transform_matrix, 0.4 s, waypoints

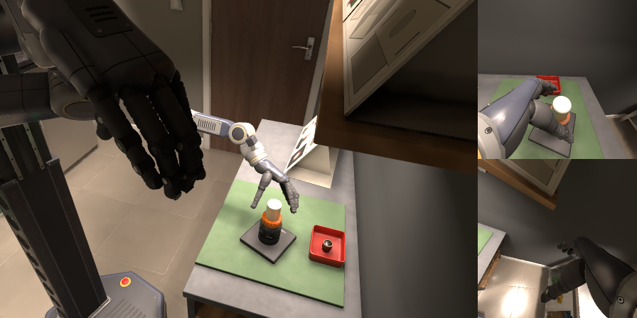R 547 -103 1421, 0 0 -100, 100 0 0, 96, tips 15 -12 123, 21 106 124, 4 106 125, -13 107 122, -28 104 102. L 526 338 974, 31 -61 -73, -88 -47 2, 96, tips 15 11 123, 21 -104 125, 4 -104 125, -12 -105 122, -28 -99 105. Base. Camera 746 -267 1592, -40 70 -59, 84 53 6
right matrix: 0.000 1.000 -0.003 0.547 1.000 0.000 -0.003 -0.103 -0.003 -0.003 -1.000 1.421; gripper: 0.096; thumb: 0.015 -0.012 0.123; index: 0.021 0.106 0.124; middle: 0.004 0.106 0.125; ring: -0.013 0.107 0.122; little: -0.028 0.104 0.102
left matrix: 0.358 -0.880 0.311 0.526 -0.637 -0.474 -0.608 0.338 0.683 0.019 -0.730 0.974; gripper: 0.096; thumb: 0.015 0.011 0.123; index: 0.021 -0.104 0.125; middle: 0.004 -0.104 0.125; ring: -0.012 -0.105 0.122; little: -0.028 -0.099 0.105
base: 0.000 0.000 0.000

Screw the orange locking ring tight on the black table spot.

right matrix: 0.000 1.000 -0.004 0.547 1.000 0.000 -0.003 -0.104 -0.003 -0.004 -1.000 1.421
left matrix: 0.682 -0.654 0.328 0.527 -0.546 -0.753 -0.367 0.334 0.487 0.071 -0.870 0.970; gripper: 0.073; thumb: 0.015 -0.004 0.125; index: 0.021 -0.090 0.126; middle: 0.004 -0.092 0.126; ring: -0.012 -0.091 0.122; little: -0.028 -0.091 0.109
